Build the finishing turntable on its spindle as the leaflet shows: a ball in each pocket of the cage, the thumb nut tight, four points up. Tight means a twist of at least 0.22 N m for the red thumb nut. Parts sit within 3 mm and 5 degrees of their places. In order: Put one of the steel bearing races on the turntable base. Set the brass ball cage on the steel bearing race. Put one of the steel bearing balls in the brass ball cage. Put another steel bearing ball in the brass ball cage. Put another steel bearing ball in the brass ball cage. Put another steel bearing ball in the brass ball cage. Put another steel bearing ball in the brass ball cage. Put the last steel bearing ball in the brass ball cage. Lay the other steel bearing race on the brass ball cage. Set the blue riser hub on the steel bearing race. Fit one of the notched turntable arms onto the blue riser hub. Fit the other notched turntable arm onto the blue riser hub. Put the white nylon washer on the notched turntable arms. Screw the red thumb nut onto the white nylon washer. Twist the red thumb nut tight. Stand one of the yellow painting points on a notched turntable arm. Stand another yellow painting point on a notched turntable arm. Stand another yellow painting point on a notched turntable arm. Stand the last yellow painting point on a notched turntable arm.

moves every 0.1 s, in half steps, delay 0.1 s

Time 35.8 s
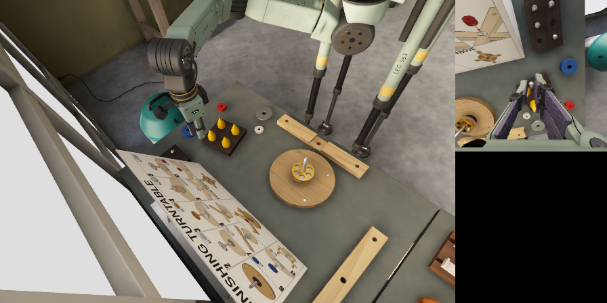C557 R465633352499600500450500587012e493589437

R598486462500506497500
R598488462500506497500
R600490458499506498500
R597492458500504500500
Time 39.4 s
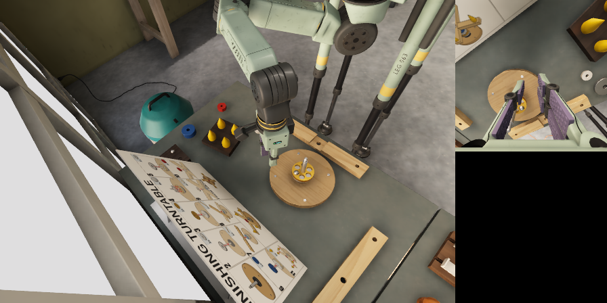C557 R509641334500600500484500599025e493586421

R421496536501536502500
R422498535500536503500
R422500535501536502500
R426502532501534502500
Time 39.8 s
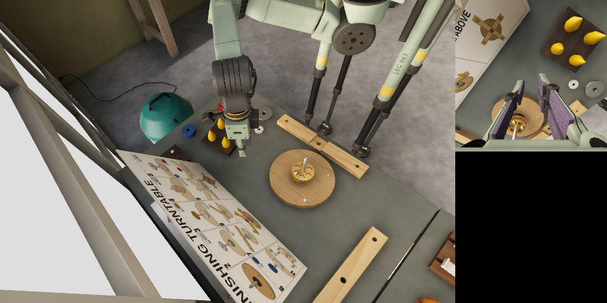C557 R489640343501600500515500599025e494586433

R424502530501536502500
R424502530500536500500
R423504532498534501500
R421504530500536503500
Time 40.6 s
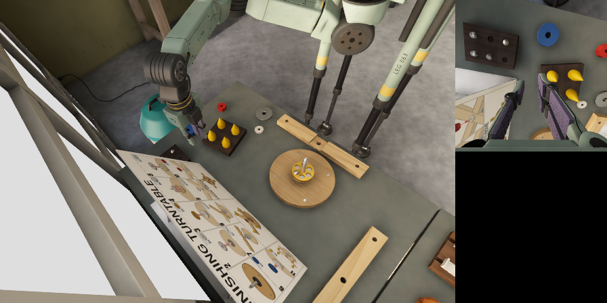C557 R455642356501600500561499579025e494587437

R411516508500530503500
R417518496501526502500
R439516485501518502500
R465512482500510503500
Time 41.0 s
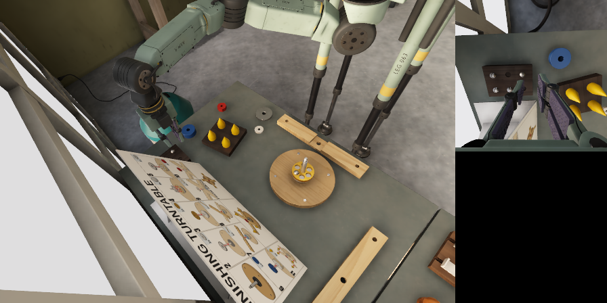C557 R437646357501600500577499564025e492591429

R486504489500504503500
hold
hold
R502514499
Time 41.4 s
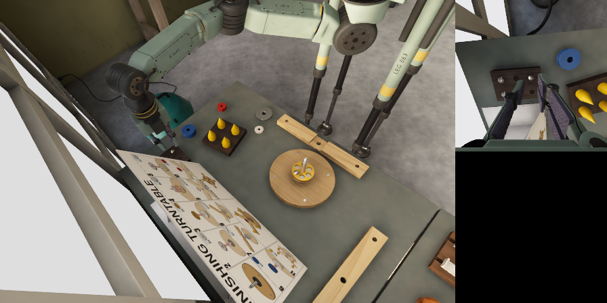C557 R434647355501600500579499561025e491592424

R502530499
R502538499498498501500
R499536498
R500528500
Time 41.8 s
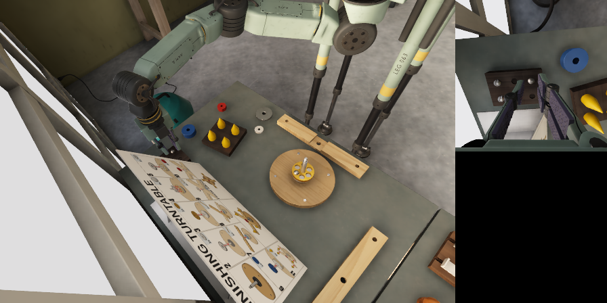C557 R434653355500600500579500562025e490594425

R502520499
R500510500
hold
hold
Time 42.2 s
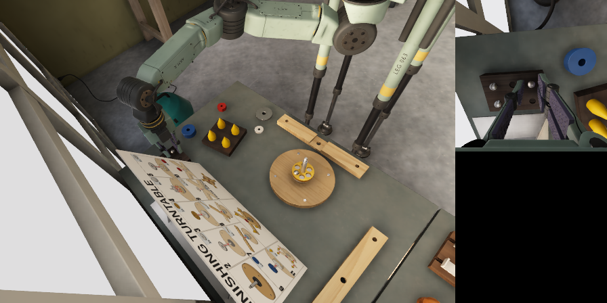C557 R434657355500600500578500562025e490596426

R500500500500500500483
hold
hold
hold
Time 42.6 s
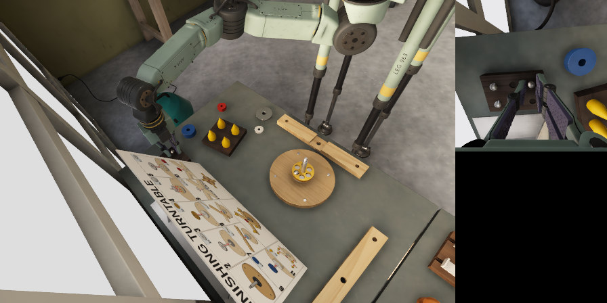C557 R434657355500600500578500562014e490596426

hold
hold
R500496500500500500495
R502480499
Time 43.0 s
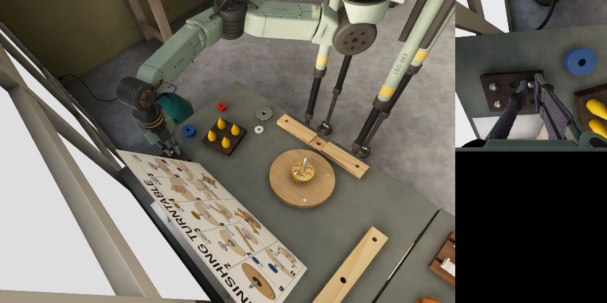C557 R434657355500600500578500562012e490596426

R507462499
R534450498
R564448497500502500500e510470531
R583454494
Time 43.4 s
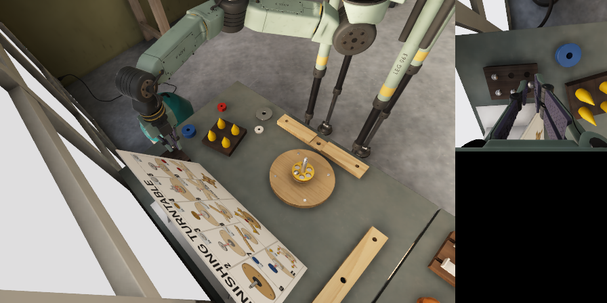C557 R439648354499600499579501562012e491592427

R593460491502502499500
R596468489
R598472487500502497500
R600474483500504497500
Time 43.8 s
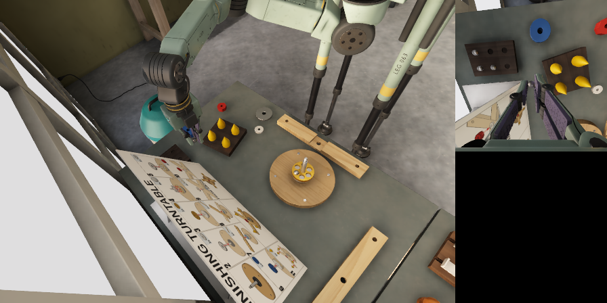C557 R460640352499600500579501561012e494585435

R599476482e508482507
R600476478500502497500e499504498
R599476476499504498500e497506493
R597478473
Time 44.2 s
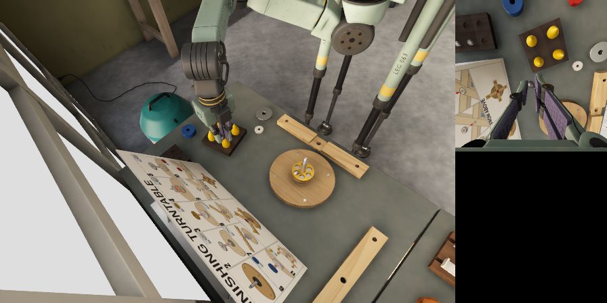C557 R484634347499600500581501558012e496582436

R599476469
R596478466500502497500
R596480463500504497500
R595480462
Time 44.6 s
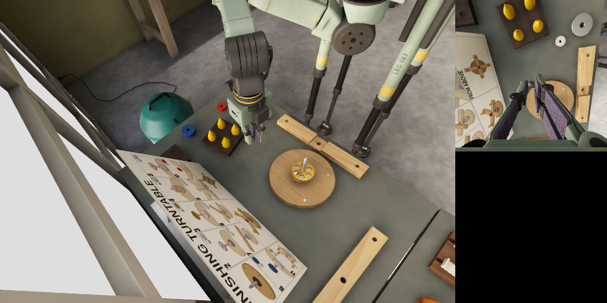C557 R505629340500600500582500557012e497575430

R594482457500502500500e497494443
R592486454e491512432
R588490449499502498500e500502428
R579500449e517476435
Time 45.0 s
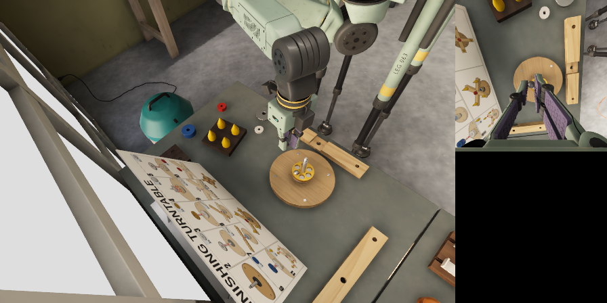C557 R523626332499600500583500556012e497575419

R567512453500502500500e537444447
R543526470e534448469
R517530486e517476492
R502520496e504494502
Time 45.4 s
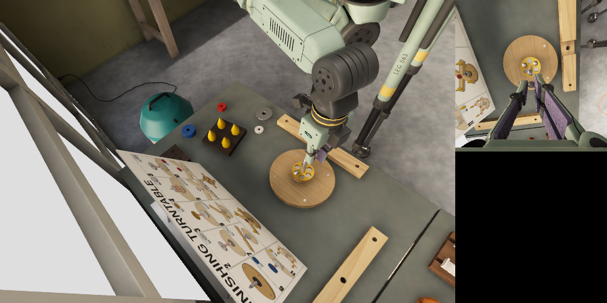C557 R536629323499600501584500555012e503566407

R498506501499500498500
hold
hold
R500524497e502496496
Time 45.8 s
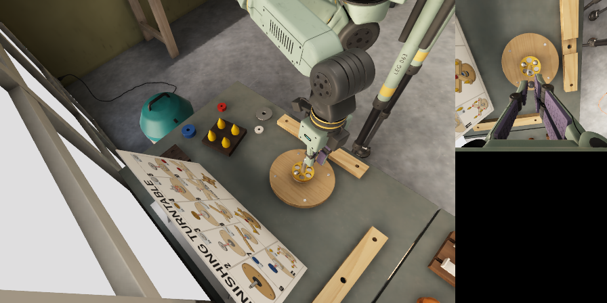C557 R536631323500600500584500555012e504565407

R502550496e504494492
R500568497e504496492
R498572501e502502490
R498558501499500498500e499504493
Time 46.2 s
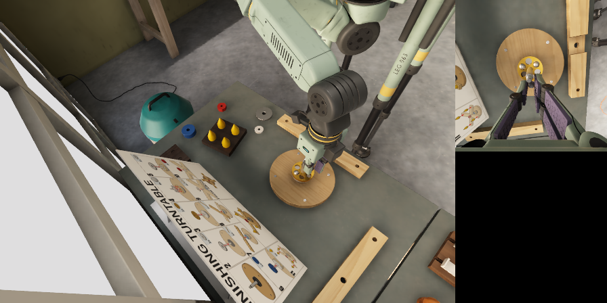C557 R536643323500600501584500555012e504565406

R500534500e499502496
R499516498e500500497
R500506500500498500510
R500502500500498500507
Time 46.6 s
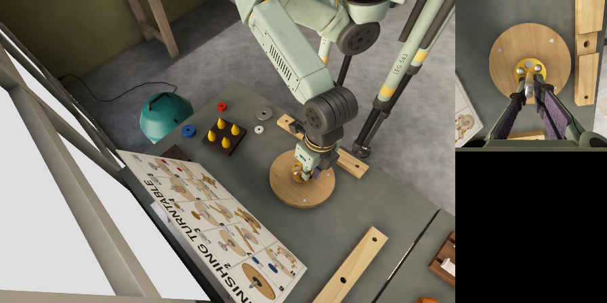C557 R536650323500600500584500555012e504565404

R500500500500500500500
hold
R500496500
R500476500e499496506
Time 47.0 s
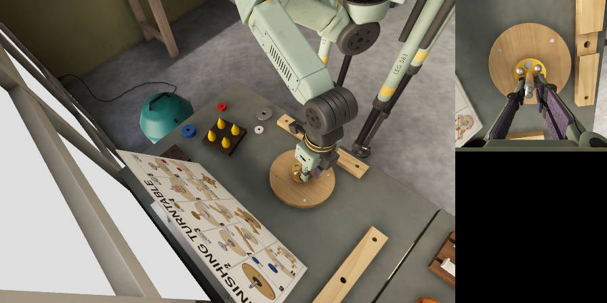C557 R536650323501600500584500555019e504565404

R500450500e500496510
R501422502500502500500e501494514
R501410502e499500514
R491424505501504502500e494504512
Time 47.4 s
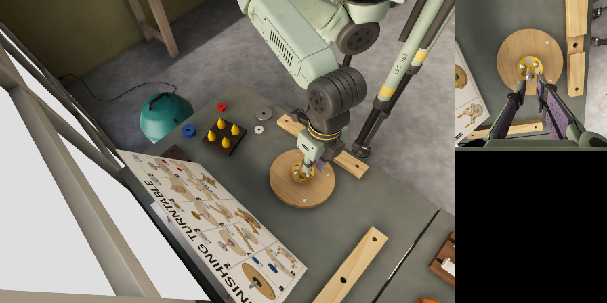C557 R536637323500600500584500554019e504564407

R476444512501506502506e495504519
R449464526500514500500e493504539
R422482540500522500500e490508557
R408492546500528500500
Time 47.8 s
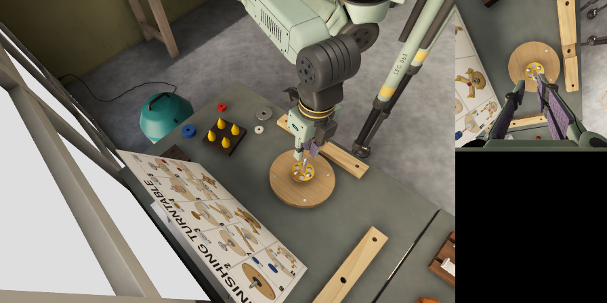C557 R528626327500600499588500548025e503565412

R407498547502532499500
R407500547503534500500e510490556
R410502545501534502500e516484549
R407504544500534500500e512488544
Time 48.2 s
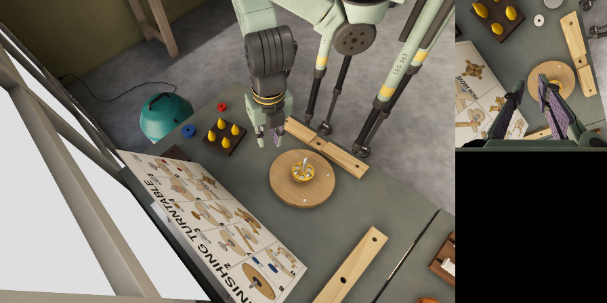C557 R507625337500600500597500525025e503565426

R428504532500524500500
R466502515500510500500
hold
hold
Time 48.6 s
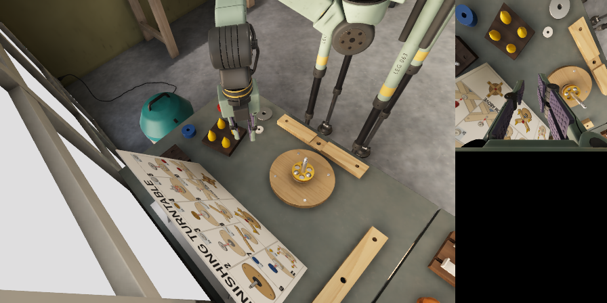C557 R495626343501600500599499511025e504564433

hold
hold
hold
R503500500
hold
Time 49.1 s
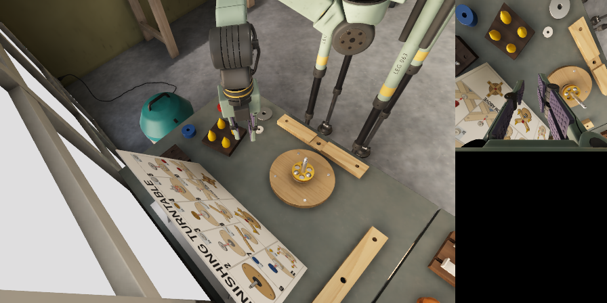C557 R495626343501600500599499511025e504564433

R500500500
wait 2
R500484500500500500494
R494466502500498500500e496508501
R469464512500490500500e478536508
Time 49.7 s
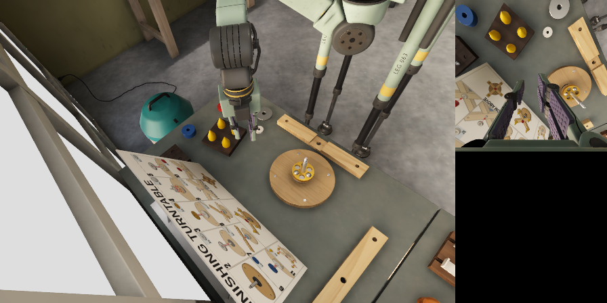C557 R495623343501600500599499511023e504564433

R438476525500480500504e474544513
R418490533501472502500e481538515
R412500535501466502500
R414508531501464502500
